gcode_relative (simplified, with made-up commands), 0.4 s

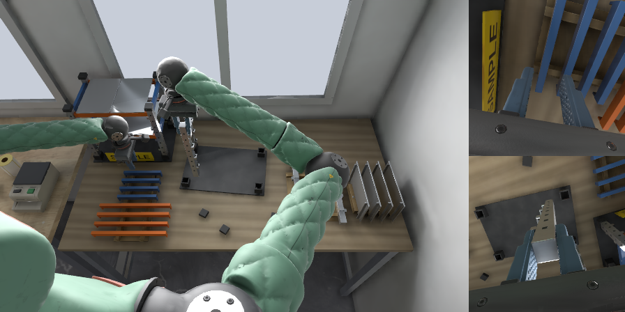R 684 -28 357, -11 -1 -99, 0 100 -1, 22. L 703 226 110, 0 0 -100, -99 -10 0, 32. Base. Camera 51 -285 1107, 58 9 -81, 11 -99 -3

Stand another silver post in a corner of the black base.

T1 G91 G1 X0.4 Y40.8 Z-17.4 A0.2 B3.7 C-0.4 S0.0
